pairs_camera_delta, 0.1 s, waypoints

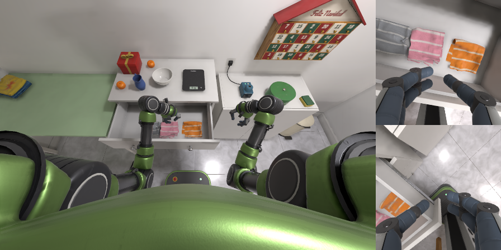R 292 -27 747, 0 44 90, 76 58 -28, 29, tips 0 -24 145, 12 22 146, -12 22 147. L -97 -31 772, 3 33 94, 99 -15 2, 17, tips 0 17 146, 12 -17 147, -12 -16 147. Base. Head 0 64. Camera 1683, 0 -43 -90

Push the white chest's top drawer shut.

R: position x=+0 y=+0 z=+0 rotation rx=+0.0 ry=-0.2 rz=-0.8 grip=-1 thumb thumb_x=+0 thumb_y=+0 thumb_z=+0 index index_x=+0 index_y=+0 index_z=+0 middle middle_x=+0 middle_y=+0 middle_z=+0 | L: position x=+0 y=+47 z=-18 rotation rx=+11.8 ry=-0.6 rz=+3.3 grip=-6 thumb thumb_x=+0 thumb_y=-4 thumb_z=-1 index index_x=+0 index_y=+3 index_z=-1 middle middle_x=+0 middle_y=+3 middle_z=-1 | base forward=+0 left=-1 turn_left=+0.0 | head pan=+0.8 tilt=-0.3
